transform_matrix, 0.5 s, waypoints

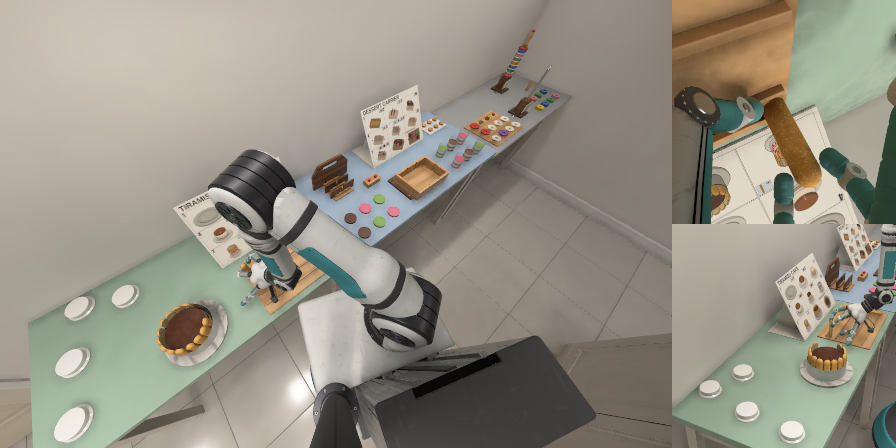R 406 377 60, 51 57 -64, 43 48 77, 63, tips 0 -40 147, 110 -36 132, 23 32 147, -23 32 147, -111 -35 131. Base. Camera 8 167 888, 51 -17 -84, -31 -95 0
matrix: -0.749 0.425 0.508 0.406 0.663 0.483 0.572 0.377 -0.002 0.765 -0.643 0.060; gripper: 0.063; thumb: 0.000 -0.040 0.147; index: 0.110 -0.036 0.132; middle: 0.023 0.032 0.147; ring: -0.023 0.032 0.147; little: -0.111 -0.035 0.131
base: 0.000 0.000 0.000

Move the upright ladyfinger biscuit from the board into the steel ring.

matrix: -0.749 0.470 0.467 0.407 0.662 0.536 0.523 0.378 -0.005 0.701 -0.713 0.065; gripper: 0.065; index: 0.113 -0.036 0.130; middle: 0.025 0.033 0.147; ring: -0.024 0.032 0.147; little: -0.114 -0.036 0.128
